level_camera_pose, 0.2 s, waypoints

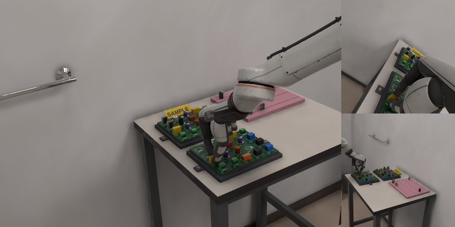R 72 608 964, -4 100 4, -45 -5 89, 0, tips 22 55 176, 23 80 178, 10 64 89, -14 61 80, -31 59 72. Base. Camera 654, -4 44 90, 100 8 0
R518652491496600504455495589000t500500500i500500500m500500500r500500500l500500500 B500500500

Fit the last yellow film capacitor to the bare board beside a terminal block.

R519655491497600504455495589000t507544478i510455475r500500499
